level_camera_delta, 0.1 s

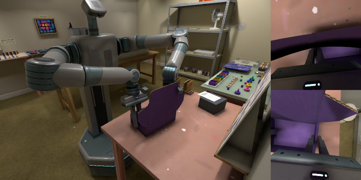R 0 482 564, 11 98 -18, -82 -1 -57, 20. L 173 510 683, -1 100 -1, -82 -1 -57, 10. Base. Camera 524, -1 45 89, 100 3 0

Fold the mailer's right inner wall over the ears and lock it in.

R493494494486491497508 L500517500501500500490 B500500500
